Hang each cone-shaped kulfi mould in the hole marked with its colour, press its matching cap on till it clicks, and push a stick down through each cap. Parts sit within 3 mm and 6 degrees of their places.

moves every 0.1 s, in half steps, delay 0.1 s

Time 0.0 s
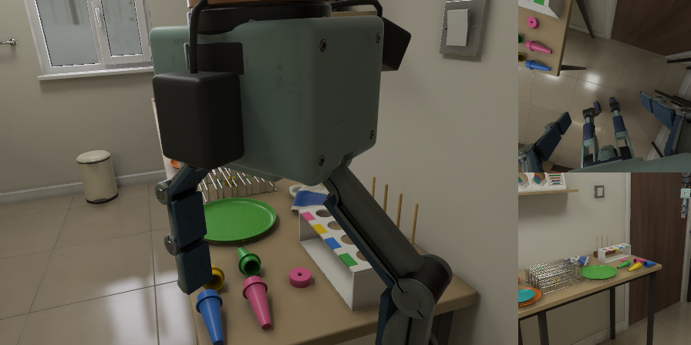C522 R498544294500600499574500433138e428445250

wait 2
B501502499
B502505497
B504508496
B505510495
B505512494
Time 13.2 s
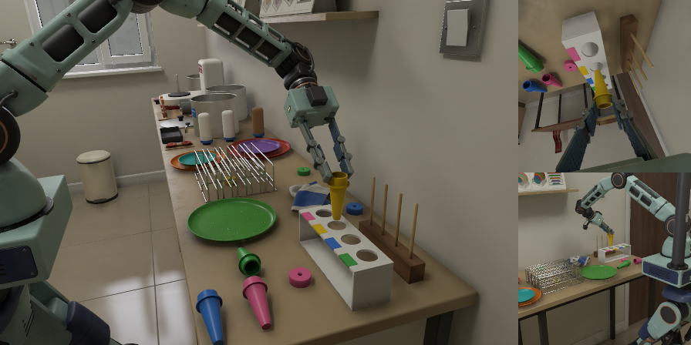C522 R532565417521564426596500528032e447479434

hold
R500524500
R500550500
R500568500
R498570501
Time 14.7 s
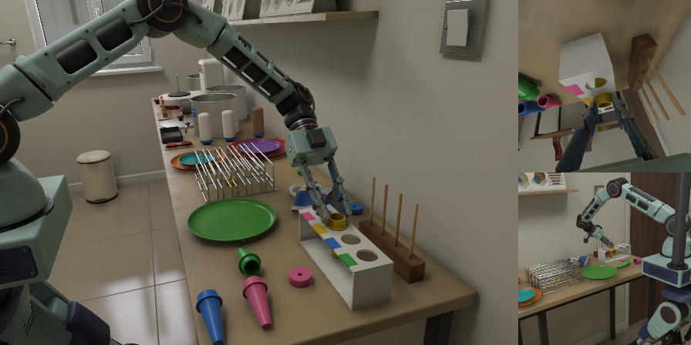C522 R532587417521564426596500528043e452491438

hold
hold
hold
R497484499503500501511
R491468496506500503500
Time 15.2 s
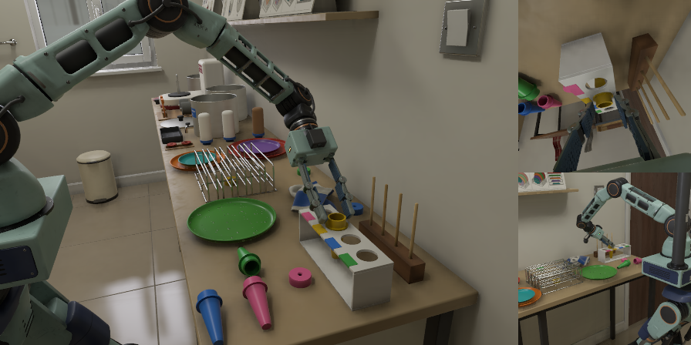C522 R532586417521565427596500528046e452489437

R468466484512500505500
R444478475515500505500
R424492465516500504500
R413506462516502504500
R411516462515502505500
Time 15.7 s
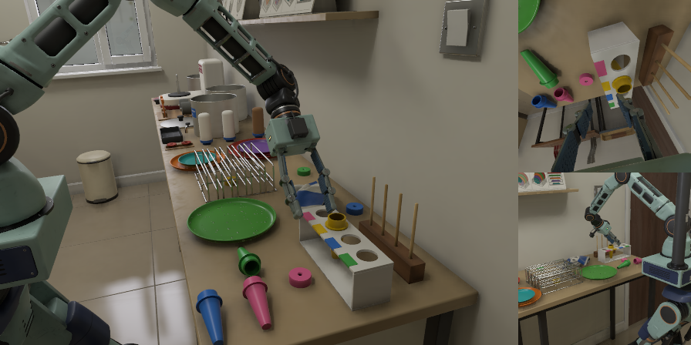C522 R515581409519575436596499528057e442470428

R411520462513502506500e457450474
R410524460512502505500e459458477
R411524462512500505500
R412524461510500506500
R412526461509502504500
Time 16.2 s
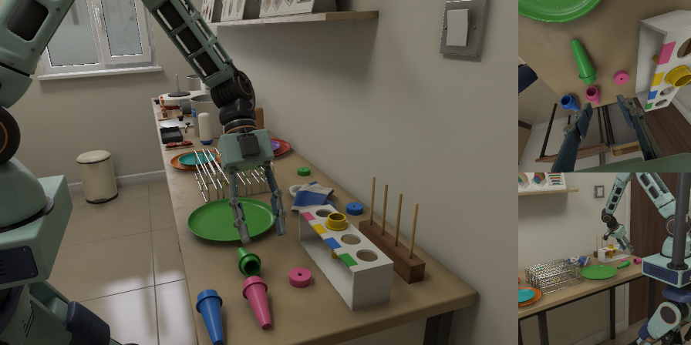C522 R490588399517582446596499528057e431459421

R416526463509502504500
R419524464509502504500
R435518471507500505500
R449514479505500504500
R466512485504502502500
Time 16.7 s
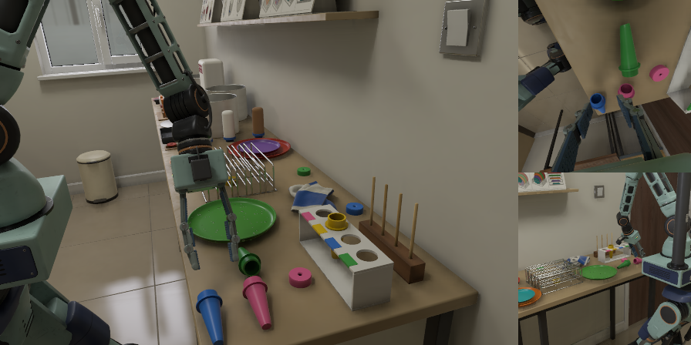C522 R471594390514587452596500528057e425454416

R479506491
R491502496501500502500
R497502499
hold
hold
